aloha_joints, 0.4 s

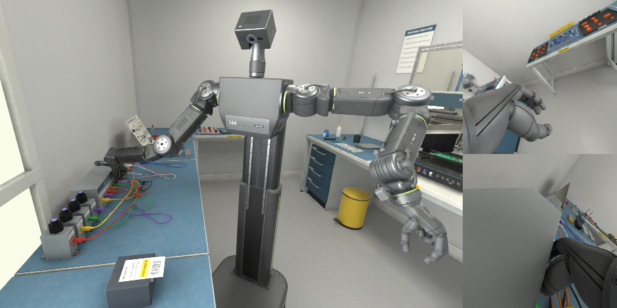R joints 31 20 81 54 -64 -65 79, 247 -693 858, 5 -6 -100, -79 -62 0, 24, tips 12 20 104, 20 59 105, 5 56 104, -8 34 51, -18 33 46. L joints 58 99 -88 114 39 -63 112, 360 559 1032, 8 -2 -100, -29 -96 0, 26, tips 13 -20 104, 20 -59 106, 5 -59 105, -8 -34 56, -18 -33 50. Torso joints 882. Base. Camera 946 362 1394, -85 -44 -31, -47 88 4
[1.017, 1.731, -1.545, 1.981, 0.687, -1.098, 1.953, 0.32, 0.013, -0.020, 0.104, 0.020, -0.059, 0.106, 0.005, -0.059, 0.105, -0.008, -0.034, 0.056, -0.018, -0.033, 0.050, 0.549, 0.356, 1.410, 0.941, -1.112, -1.137, 1.378, 0.30, 0.012, 0.020, 0.104, 0.020, 0.059, 0.105, 0.005, 0.056, 0.104, -0.008, 0.034, 0.051, -0.018, 0.033, 0.046, 0.882, 0.000, 0.000, 0.000]

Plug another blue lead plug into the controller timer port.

[1.017, 1.731, -1.545, 1.980, 0.687, -1.097, 1.953, 0.32, 0.013, -0.020, 0.104, 0.020, -0.059, 0.106, 0.005, -0.059, 0.105, -0.008, -0.034, 0.056, -0.018, -0.033, 0.050, 0.532, 0.210, 1.436, 1.269, -1.054, -1.201, 1.195, 0.34, 0.012, 0.020, 0.104, 0.020, 0.059, 0.105, 0.005, 0.060, 0.106, -0.008, 0.033, 0.054, -0.018, 0.033, 0.048, 0.882, 0.000, 0.000, 0.000]
